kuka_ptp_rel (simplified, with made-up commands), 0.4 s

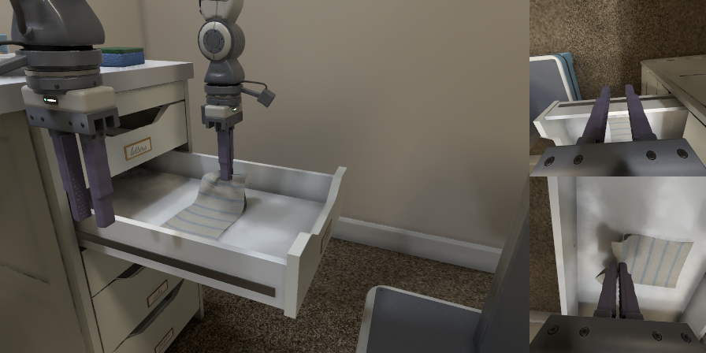R joints -17 77 99 11 4 3, 642 -72 541, -1 1 -100, -5 100 1, 4. L joints 9 65 112 2 3 -101, 642 239 610, 0 0 -100, 100 0 0, 24. Torso joints 635. Camera 339 478 797, 35 -86 -39, -92 -38 2

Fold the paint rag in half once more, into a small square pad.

R: PTP_REL {A1 -9.12, A2 -2.50, A3 -2.00, A4 -11.74, A5 4.06, A6 19.07}
R: GRIP(3.7)
L: PTP_REL {A1 -0.02, A2 0.00, A3 -0.01, A4 -0.05, A5 0.01, A6 0.06}
